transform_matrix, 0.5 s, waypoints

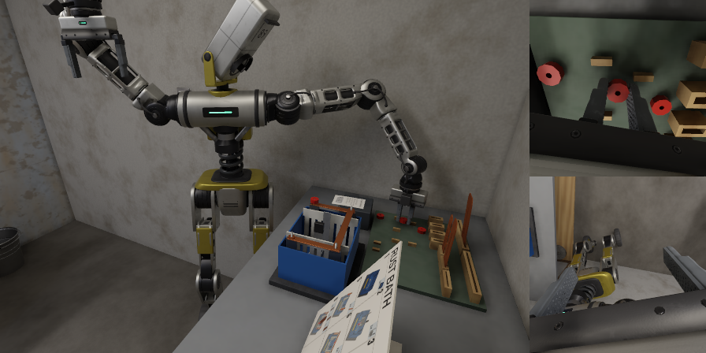R 314 -255 564, 0 0 -100, 0 -100 0, 110. L 146 644 36, 0 1 -100, 58 82 1, 25. Base. Camera 1059 177 601, -92 -4 -39, -3 100 -2
right matrix: 1.000 -0.002 0.001 0.314 -0.002 -1.000 0.000 -0.255 0.001 0.000 -1.000 0.564; gripper: 0.110
left matrix: -0.818 0.575 -0.002 0.146 0.575 0.818 0.009 0.644 0.006 0.006 -1.000 0.036; gripper: 0.025
base: 0.000 0.000 0.000

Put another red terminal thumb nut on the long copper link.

left matrix: -0.854 0.521 -0.001 0.153 0.521 0.854 0.008 0.632 0.005 0.006 -1.000 0.092; gripper: 0.000
